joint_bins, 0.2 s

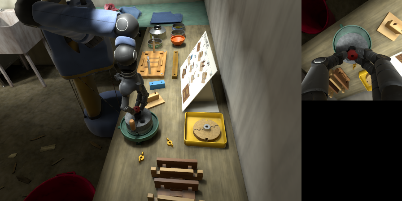R joints 28 131 -45 89 -80 35 28, 263 -963 171, 0 0 -100, 78 63 0, 20, tips 0 -23 176, 15 20 177, -15 20 177. Torso joints 443. Base. Camera 257 -1622 796, 8 74 -67, 98 -19 -9

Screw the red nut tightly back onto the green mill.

131 127 129 128 126 126 193 8 128 128 128 128 128 128 128 128 128 128 128 128 128
